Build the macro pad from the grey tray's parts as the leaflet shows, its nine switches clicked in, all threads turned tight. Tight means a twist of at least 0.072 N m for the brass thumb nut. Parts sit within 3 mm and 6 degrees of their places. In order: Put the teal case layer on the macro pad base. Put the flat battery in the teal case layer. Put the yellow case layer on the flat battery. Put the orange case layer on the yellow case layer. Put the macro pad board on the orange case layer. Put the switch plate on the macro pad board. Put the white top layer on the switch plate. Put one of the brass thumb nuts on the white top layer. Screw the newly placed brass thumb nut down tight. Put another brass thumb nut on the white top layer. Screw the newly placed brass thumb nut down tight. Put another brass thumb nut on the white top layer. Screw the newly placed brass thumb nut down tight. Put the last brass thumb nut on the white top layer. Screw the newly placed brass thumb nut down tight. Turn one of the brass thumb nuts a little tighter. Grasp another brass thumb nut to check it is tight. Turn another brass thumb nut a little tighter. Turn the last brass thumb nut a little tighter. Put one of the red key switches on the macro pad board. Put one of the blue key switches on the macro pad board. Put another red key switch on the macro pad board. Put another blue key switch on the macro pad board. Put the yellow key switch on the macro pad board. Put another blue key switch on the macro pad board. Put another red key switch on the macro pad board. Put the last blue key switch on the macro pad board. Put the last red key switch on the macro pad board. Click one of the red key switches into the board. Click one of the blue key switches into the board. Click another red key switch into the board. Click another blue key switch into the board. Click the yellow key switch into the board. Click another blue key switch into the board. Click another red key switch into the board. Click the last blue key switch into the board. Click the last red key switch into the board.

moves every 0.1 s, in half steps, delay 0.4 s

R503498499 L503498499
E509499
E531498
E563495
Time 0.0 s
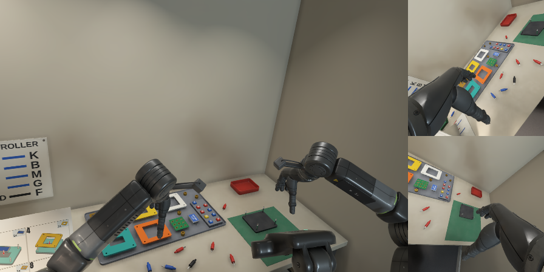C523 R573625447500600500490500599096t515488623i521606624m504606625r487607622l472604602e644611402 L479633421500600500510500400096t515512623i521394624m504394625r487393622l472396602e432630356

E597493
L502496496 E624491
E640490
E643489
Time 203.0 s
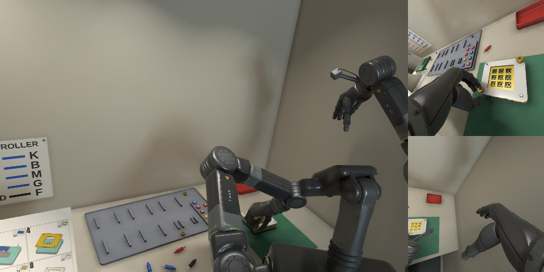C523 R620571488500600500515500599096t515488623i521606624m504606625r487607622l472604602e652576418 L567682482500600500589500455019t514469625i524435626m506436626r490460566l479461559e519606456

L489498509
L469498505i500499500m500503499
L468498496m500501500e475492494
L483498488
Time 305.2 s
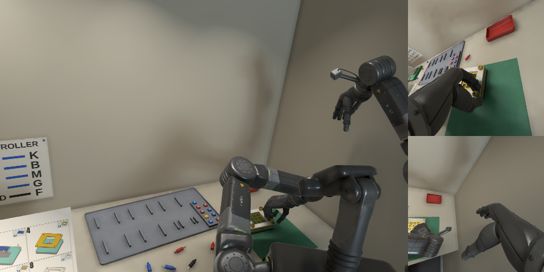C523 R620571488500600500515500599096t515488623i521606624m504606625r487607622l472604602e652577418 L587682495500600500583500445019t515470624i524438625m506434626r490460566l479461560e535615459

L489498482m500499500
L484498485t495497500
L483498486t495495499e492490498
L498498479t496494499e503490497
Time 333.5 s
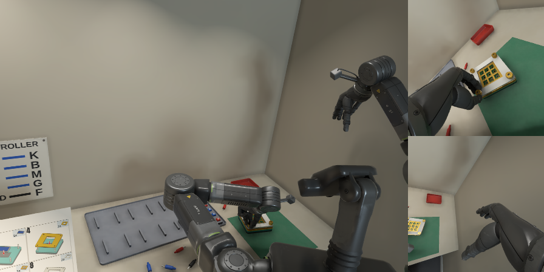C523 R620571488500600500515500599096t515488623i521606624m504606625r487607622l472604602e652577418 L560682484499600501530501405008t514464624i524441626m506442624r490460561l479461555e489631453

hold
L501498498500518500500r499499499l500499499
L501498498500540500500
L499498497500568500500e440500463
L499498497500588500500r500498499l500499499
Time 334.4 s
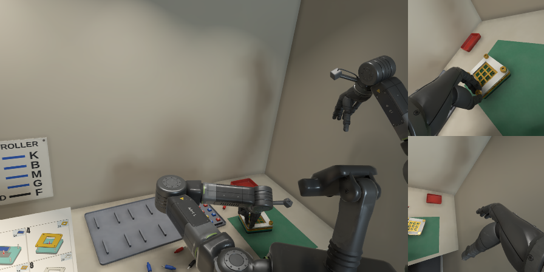C523 R620571488500600500515500599096t515488623i521606624m504606625r487607622l472604602e652576418 L560682485500600501498501400007t516464624i524441626m506443624r490458557l478459552e483631449

L501498498499590497500t494484493i498513495
L503498499500590500500t491484493
L503498499500592500500
L503498497500596500500t493485494i497515495m500499500e529536528
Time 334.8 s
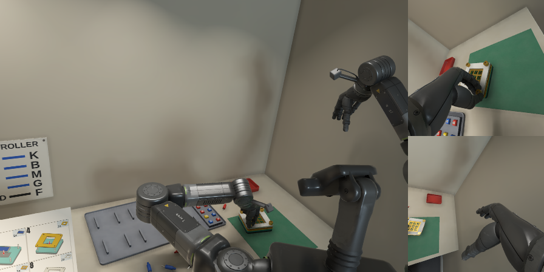C523 R620571488500600500515500599096t515488623i521606624m504606625r487607622l472604602e652576418 L559682485500600501436501423005t521462624i524439626m506445624r490457556l478458551e470633439

L503498497500594500500i498514495m500497501
L504498495500580500500i497517494
L504498495500556500500t500486495i497518494m500498501
L504498495500528500500
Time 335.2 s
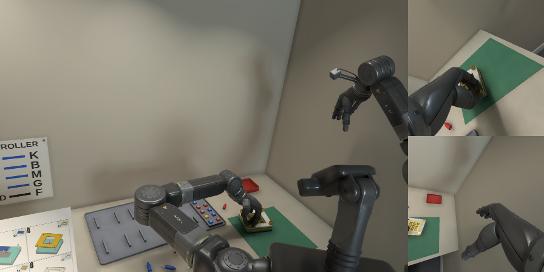C523 R620571488500600500515500599096t515488623i521606624m504606625r487607622l472604602e652577418 L559682486501600501404501473004t518462623i524438626m506447623r490457556l478458551e469635438

L503498497499510502500
L501498496t501484494m501498501
hold
Lt501487495i496514495
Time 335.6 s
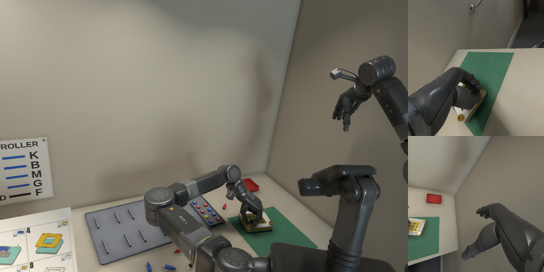C523 R620571488500600500515500599096t515488623i521606624m504606625r487607622l472604602e652576418 L559682486502600500402502520003t513461623i525440626m505447623r490457556l478458551e476640444

Lt500495498i498506498m500499500
Lt500501500i500500499m499500500
Li500499500m500499500
Lt500502500i500499500m500497500
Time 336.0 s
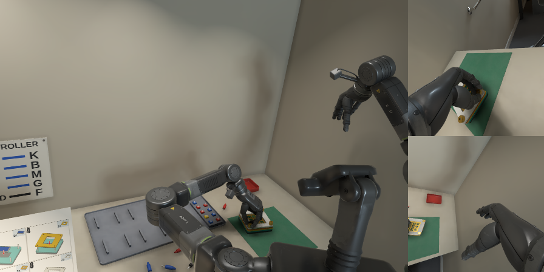C523 R620571488500600500515500599096t515488623i521606624m504606625r487607622l472604602e652576418 L560682486502600500402502522003t513461623i526440626m506447623r490457556l478458551e477640445

Lt500502500i500498500m500496500
Lt500505500i500496500m500493501
Lt501506500i499495499m501489502r500501502l500500503
Lt501506501i498497499m501487503r500502506l501502505
Lt501504501i498500500m502489503r500502504l501503506
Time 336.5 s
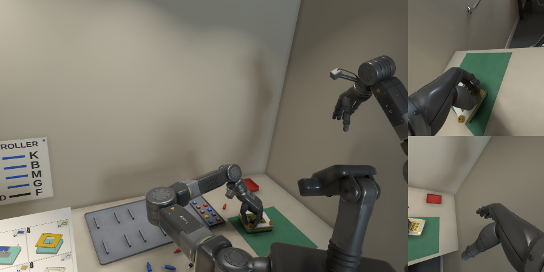C523 R620571488500600500515500599096t515488623i521606624m504606625r487607622l472604602e652576418 L560682486502600500402502522007t513464623i526437626m505446622r490457556l478458551e477640445

L501498498i499501500m501498501r500502506l500501503
L501496498t501501500m500502500r500501505l500500502
L501494498l500500502
L501488498
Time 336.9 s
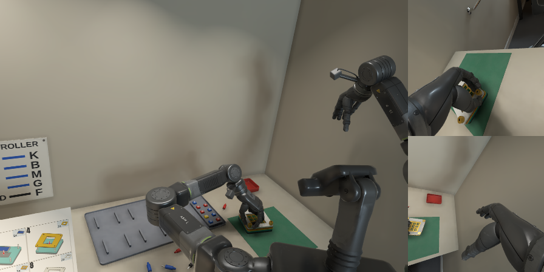C523 R620571488500600500515500599096t515488623i521606624m504606625r487607622l472604602e652576418 L560682485502600499402502522022t514470624i524433625m506434625r490459560l478459555e477640445

L501484498r500500501
L502480501500492500500l501500501
L501480504500482500500
L499482510502460501500l501501501
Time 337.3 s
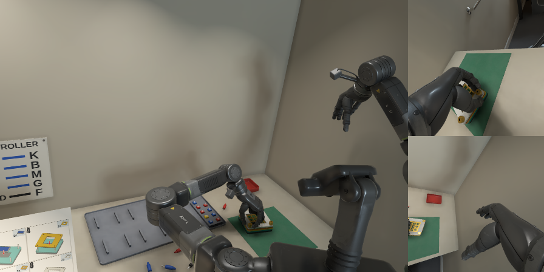C523 R620571488500600500515500599096t515488623i521606624m504606625r487607622l472604602e652576418 L559682485501600500402502522023t515472624i524434625m506434625r490460565l478460558e477640445

L495484517502438501500e475478480
L495488524499418502500e468474474
L494492527500404500500e475472478
L496498528500400500500
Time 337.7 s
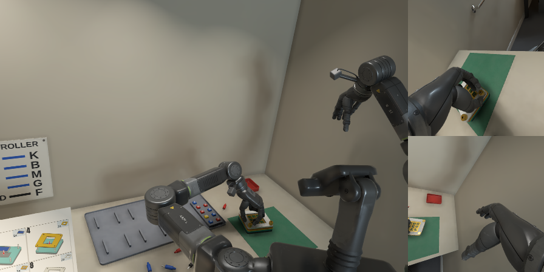C523 R620571488500600500515500599096t515488623i521606624m504606625r487607622l472604602e652576418 L559679486501600500401502514023t515472624i524434625m506434625r490460566l479460559e476639445

L496498528500400500500
L495496530500400500500
L495496530502398501500
L495496530502396501500
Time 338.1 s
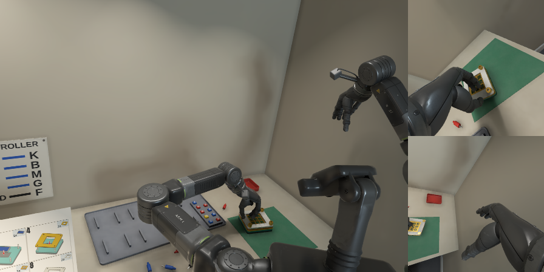C523 R620571488500600500515500599096t515488623i521606624m504606625r487607622l472604602e652577418 L558677491500600500409500458023t515472624i524434625m506434625r490460566l479461560e471634440

L495496530500396500500e556482542
L495498530500400500500e566482545
L495500530499406502500e570486545
L497502522499424502500
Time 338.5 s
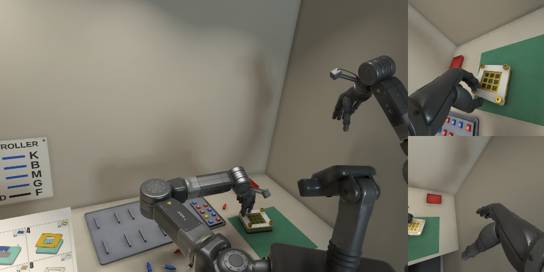C523 R620571488500600500515500599096t515488623i521606624m504606625r487607622l472604602e652577418 L556677497500600500456500410023t515472624i524434625m506434625r490460566l479461560e472631441

L498504514499446502500
L498504506499470502500
hold
L501498498500496500500
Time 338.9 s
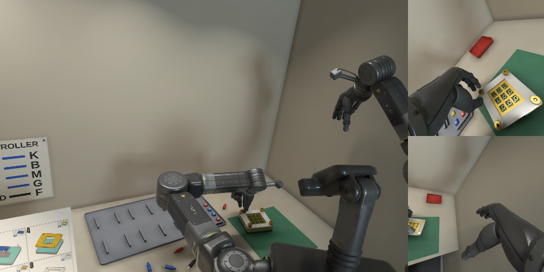C523 R620571488500600500515500599096t515488623i521606624m504606625r487607622l472604602e652576418 L555677504500600500520500402023t515472624i524434625m506434625r490460566l479461560e484628449

hold
hold
hold
hold
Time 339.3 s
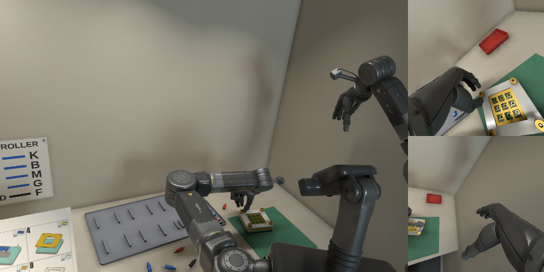C523 R620571488500600500515500599096t515488623i521606624m504606625r487607622l472604602e652576418 L555678505500600500538500408023t515472624i524434625m506434625r490460566l479461560e490628453

hold
L501502496
L502508494502502501500
L502514494
L501516496502500501500
L501514496
L503510497502500501500
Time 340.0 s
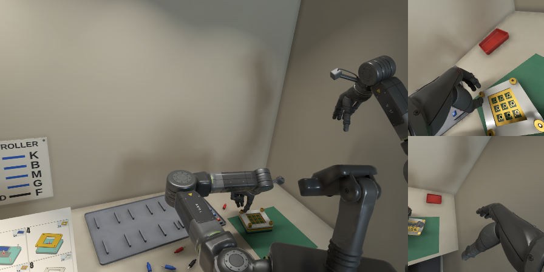C523 R620571488500600500515500599096t515488623i521606624m504606625r487607622l472604602e652576418 L555678505500600500539500408023t515472624i524434625m506434625r490460566l479461560e490628453

hold
hold
hold
Lt500496500i500505500m500505500
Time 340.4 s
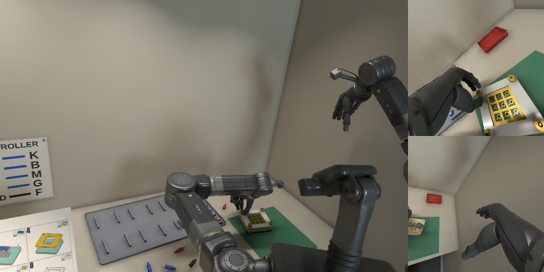C523 R620571488500600500515500599096t515488623i521606624m504606625r487607622l472604602e652576418 L555682505500600501538501408023t515472624i524434625m506434625r490460566l479461560e490630453

hold
Lt500496500i500506500m500505500
Lt500496500i500506500m500505500
Lm500505500
Lt500496500i500500499m500500499
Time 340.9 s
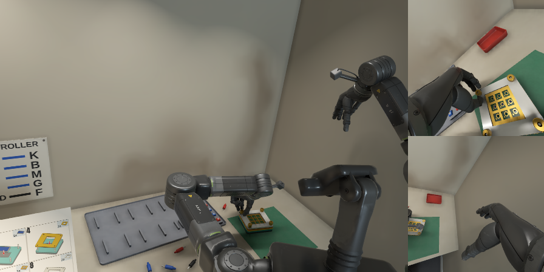C523 R620571488500600500515500599096t515488623i521606624m504606625r487607622l472604602e652576418 L555682504499600502538502408019t515470624i524437626m506437625r490460566l479461560e490630453

Lt500498499i499504499m500502499
Lt501490497i498508498m500506498r500500498l500499498
L501498498t502484494i498512496m499510496r500500497l500500497
Lt502483493i498512495m499510495
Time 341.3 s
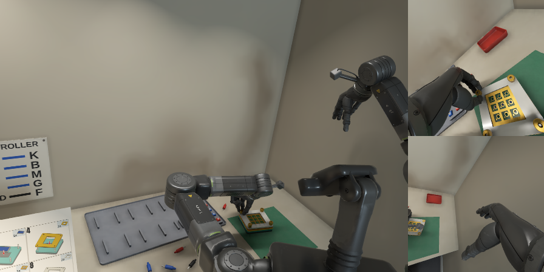C523 R620571488500600500515500599096t515488623i521606624m504606625r487607622l472604602e652576418 L555682505499600502538502408011t515466625i524441626m506441626r490460566l479461560e490630453

Lt502482494i498512496m499510496r500500497l501500497
Lr500500497
Ll501499498
Lr500500497l500500498
hold
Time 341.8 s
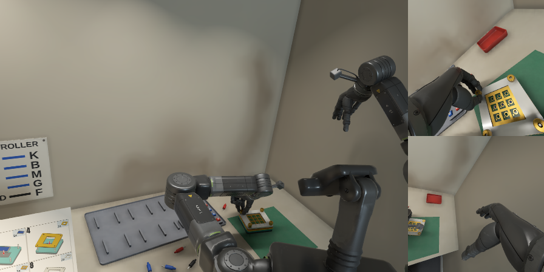C523 R620571488500600500515500599096t515488623i521606624m504606625r487607622l472604602e652576418 L555682505499600502538502408007t515464624i525443625m506442625r490460563l479461557e490630453

Lr500499497l500500498
hold
hold
Lr499499499l500499499
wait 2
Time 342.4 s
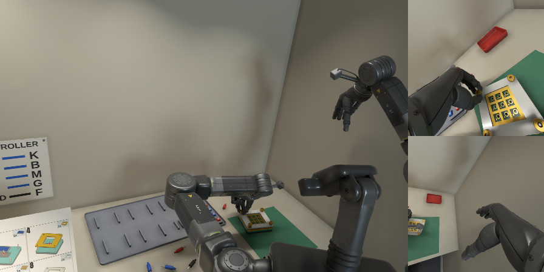C523 R620571488500600500515500599096t515488623i521606624m504606625r487607622l472604602e652576418 L555682505499600502538502408007t515464624i525443626m505443625r491460558l479460553e490630453

L501498498500518500500r500499499l500499499
L499498497500540500500
L499498497500568500500e445498468
L499498497500588500500
L499498497500598500500
L499498497500600500500t498484494m501506497r500499499
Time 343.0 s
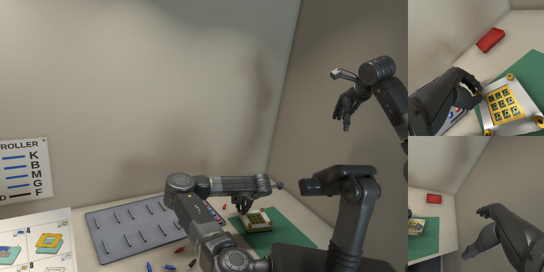C523 R620571488500600500515500599096t515488623i521606624m504606625r487607622l472604602e652576418 L555682505499600502531502405006t515464624i525443626m505443625r490458557l478459551e489631453

L499498497500598500500t496485494m501504497e465502472
L501498498500592500500t494487495i497511496
L501498498500588500500m500504498
L501498498498586499500
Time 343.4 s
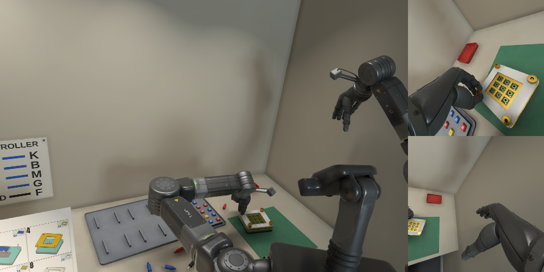C523 R620571488500600500515500599096t515488623i521606624m504606625r487607622l472604602e652576418 L555682505500600501473501404005t519463624i525442626m505445625r490458556l478459551e478631446

L501498498498590499500t493486494i497512495
L501498498500596500500
L501498496500596500500i497515494
L501498496500580500500t492485494
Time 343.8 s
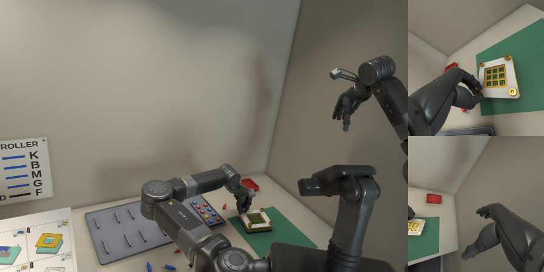C523 R620571488500600500515500599096t515488623i521606624m504606625r487607622l472604602e652576418 L554682505500600501422501437005t519463624i525441626m506445625r490457556l478459551e473632442

L501498496500556500500i497514495
L502498494500530500500t495484494i496516494m500503498
Li495517494m500502499
hold
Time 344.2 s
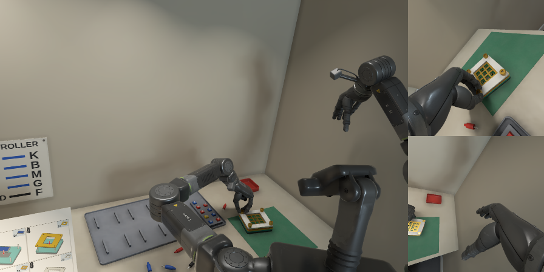C523 R620571488500600500515500599096t515488623i521606624m504606625r487607622l472604602e652576418 L554682506501600500400501494005t519463624i525440626m506446624r490457556l478459551e479638447

hold
Lt499487495i497514495m500500499
Lt499494498i499506498m501500500
Lt500501500i500499500m500499500
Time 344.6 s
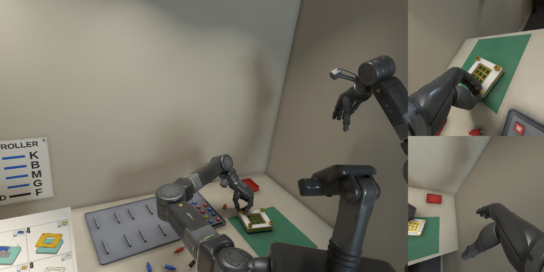C523 R620571488500600500515500599096t515488623i521606624m504606625r487607622l472604602e652576418 L554682505502600500401502512003t514462623i525441626m505448624r490457556l478459551e484640450

Lm500499500
Lt499502500i499499500m500498500
Lt500502500i499498500m500497500
Lt500504500i500496500m500495500
Lt500506500i499493499m500488501r500501504l500500503
Li499494499m501486502r500501503l500501503
Lt501504501m502487502r500502507l501502506
Li500501500m501497501r500501504l500501504
